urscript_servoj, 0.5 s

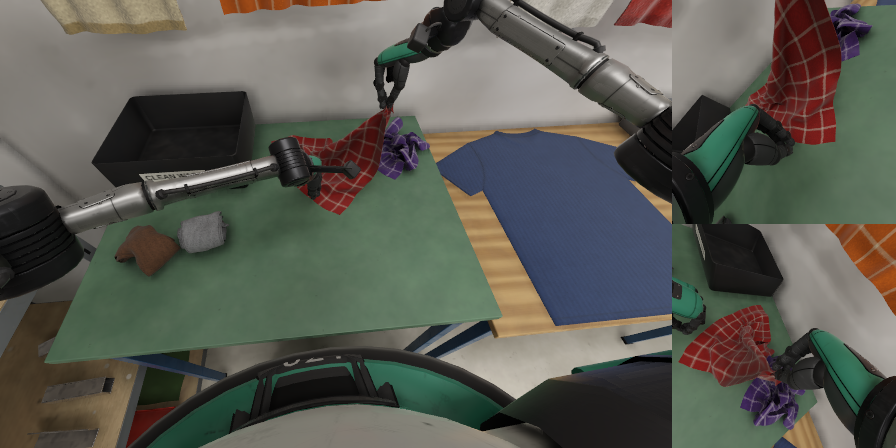R joints 75 44 -67 75 84 -62 -14, 614 -206 1089, 0 0 -100, 78 63 0, 0, tips 14 41 125, 25 50 125, 7 51 126, -10 42 57, -22 41 52. L joints 67 22 -90 89 33 -63 67, 514 -23 926, 0 1 -100, -98 22 0, 0, tips 15 -43 125, 24 -51 125, 6 -51 125, -10 -40 63, -21 -40 57. Torso joints 376. Base. Head -9 54. Camera 81 -11 1423, 56 -9 -83, -15 -99 0
servoj([1.3039, 0.7727, -1.1660, 1.3022, 1.4590, -1.0739, -0.2382]) # right
rq_move(255) # right
set_thumb([0.014, 0.041, 0.125]) # right
set_index([0.025, 0.050, 0.125]) # right
set_middle([0.007, 0.051, 0.126]) # right
set_ring([-0.010, 0.042, 0.057]) # right
set_little([-0.022, 0.041, 0.052]) # right
servoj([1.1625, 0.3861, -1.5637, 1.5546, 0.5717, -1.0990, 1.1674]) # left
rq_move(255) # left
set_thumb([0.015, -0.043, 0.125]) # left
set_index([0.024, -0.051, 0.125]) # left
set_middle([0.006, -0.051, 0.125]) # left
set_ring([-0.010, -0.040, 0.063]) # left
set_little([-0.021, -0.040, 0.057]) # left
set_torso([0.376])
set_base([0.000, 0.000, 0.0000])
set_head([-0.1504, 0.9501])

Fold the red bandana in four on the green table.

rq_move(254) # right
set_thumb([0.015, 0.051, 0.122]) # right
set_index([0.023, 0.044, 0.123]) # right
set_middle([0.006, 0.047, 0.123]) # right
set_ring([-0.010, 0.042, 0.058]) # right
set_little([-0.021, 0.041, 0.052]) # right
servoj([1.1545, 0.3338, -1.5531, 1.5216, 0.5574, -1.1605, 1.2292]) # left
rq_move(155) # left
set_thumb([0.015, -0.021, 0.124]) # left
set_index([0.024, -0.073, 0.125]) # left
set_middle([0.006, -0.073, 0.125]) # left
set_ring([-0.009, -0.040, 0.066]) # left
set_little([-0.021, -0.039, 0.059]) # left
set_base([0.000, 0.000, -0.0005])
